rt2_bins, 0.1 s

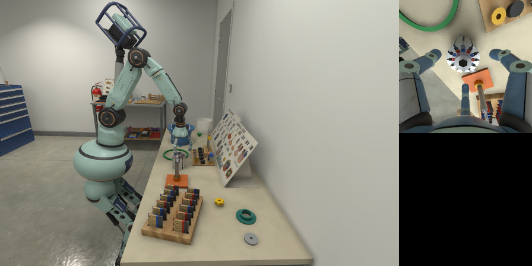R 373 -43 125, 1 1 -100, 58 -81 0, 100, tips 0 -58 147, 50 29 146, -50 29 147. Base. Camera 407 -1137 612, 7 94 -33, 100 -6 5

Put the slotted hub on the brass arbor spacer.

0 127 128 127 127 129 134 76 128 128 128 128 128 128 128 128 128 128 128 128
